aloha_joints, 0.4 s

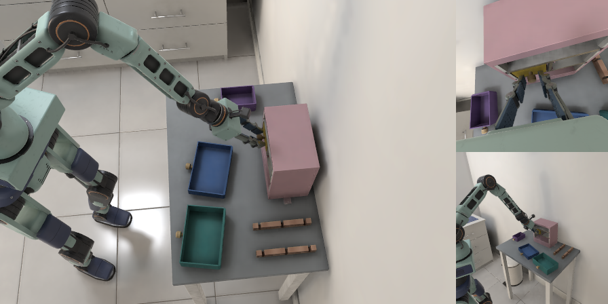R joints -33 50 -13 99 -40 -10 48, 657 266 922, 58 24 -78, 38 -93 0, 34. Torso joints 439. Base. Camera 758 -351 2073, -13 42 -90, 96 28 -1
[-0.577, 0.877, -0.228, 1.733, -0.705, -0.172, 0.838, 0.25, 0.439, 0.000, 0.000, 0.000]

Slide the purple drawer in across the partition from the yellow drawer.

[-0.757, 0.818, -0.387, 1.919, -0.554, -0.295, 0.787, 0.31, 0.439, 0.000, 0.000, 0.000]
